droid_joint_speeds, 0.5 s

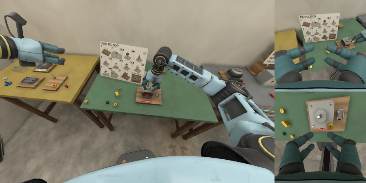R joints 60 43 -57 106 -108 96 -17, 484 -154 1000, 9 13 -99, -33 -93 -16, 33, tips 18 -25 131, 19 24 131, -19 24 131, -19 -24 131. L joints 44 48 -5 120 -106 88 -85, 523 225 1237, 67 -48 -57, -58 -82 0, 24, tips 19 20 109, 19 -20 109, -19 -20 109, -19 20 109. Torso joints 750. Base. Camera 128 -12 1443, 60 -11 -79, -17 -99 0

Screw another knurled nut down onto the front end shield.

[-0.26, 0.01, 0.03, 0.36, -0.24, -0.76, -0.60, 0.71, 0.000, 0.000, 0.000, 0.000, 0.000, 0.000, 0.000, 0.000, 0.000, 0.000, 0.000, 0.000, 0.00, 0.00, 0.00, 0.00, 0.00, 0.00, 0.00, 0.79, 0.000, 0.000, 0.000, 0.000, 0.000, 0.000, 0.000, 0.000, 0.000, 0.000, 0.000, 0.000, 0.000, 0.000, 0.000, 0.000]
